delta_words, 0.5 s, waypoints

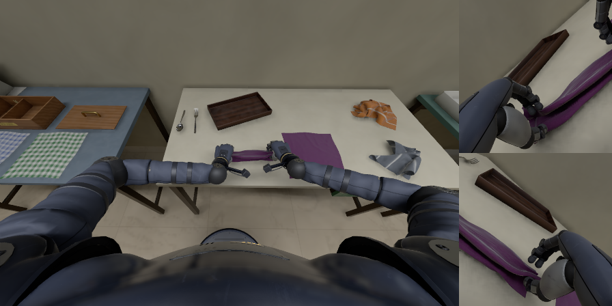R 204 638 407, -5 94 33, -14 -34 93, 22, tips 15 28 124, 24 66 125, 6 65 125, -10 40 66, -22 39 60. L -2 635 386, 6 94 34, -15 34 -93, 22, tips 15 -28 124, 24 -66 125, 6 -65 125, -10 -40 66, -21 -39 60. Base. Head 0 57. Camera 1523, 0 84 54, 100 0 0

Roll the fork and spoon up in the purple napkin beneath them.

R right 1 up 18 near 3 tipnear 4 tipright 1 open 14t500493500i500507500m500507500r500500500l500500500 L up 17 near 3 tipnear 4 tipleft 1 open 14t500507500i500493500m500493500r500500500l500500500 B500500500
